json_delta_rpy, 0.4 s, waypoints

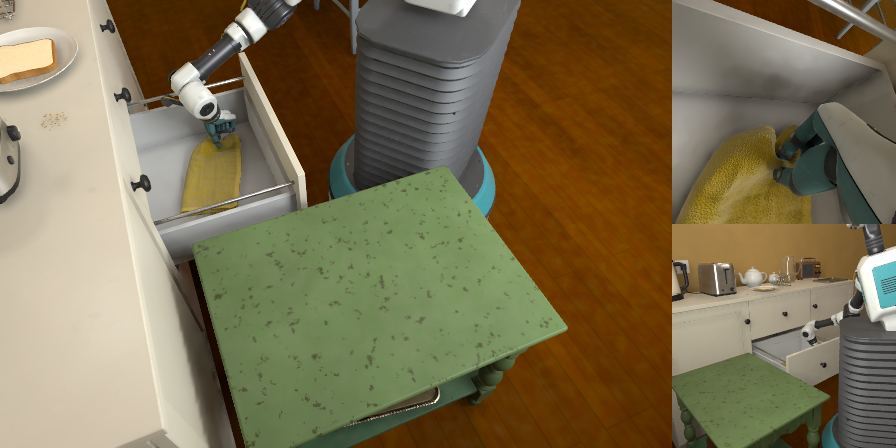R 336 -509 392, 16 3 -99, -95 -28 -16, 0, tips 10 35 125, 17 49 125, 6 45 63, -10 43 56, -22 42 51. Camera 1096 311 1383, -53 -29 -80, -48 88 0

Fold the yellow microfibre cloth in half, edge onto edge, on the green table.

{"arm": {"position": {"x": -0.4, "y": -5.0, "z": -10.4}, "rotation": {"roll": -0.6, "pitch": 1.4, "yaw": -4.3}, "thumb": {"thumb_x": 6.0, "thumb_y": 14.2, "thumb_z": -4.3}, "index": {"index_x": 2.5, "index_y": -13.9, "index_z": -5.9}, "middle": {"middle_x": 0.0, "middle_y": -0.5, "middle_z": 0.4}, "ring": {"ring_x": -0.1, "ring_y": -0.4, "ring_z": 0.1}, "little": {"little_x": 0.3, "little_y": 0.0, "little_z": 0.0}}}
